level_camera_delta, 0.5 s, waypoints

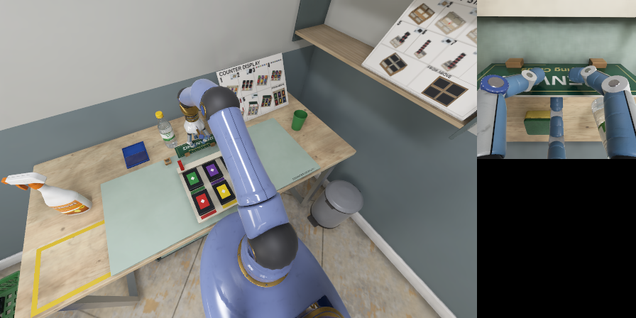R -199 698 622, -1 100 0, -100 -1 3, 35, tips 0 -25 146, 22 13 146, -22 13 147. Base. Camera 779, 0 81 59, 100 0 0

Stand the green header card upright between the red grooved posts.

R500500500500500500483t500507500i493495500m509495500
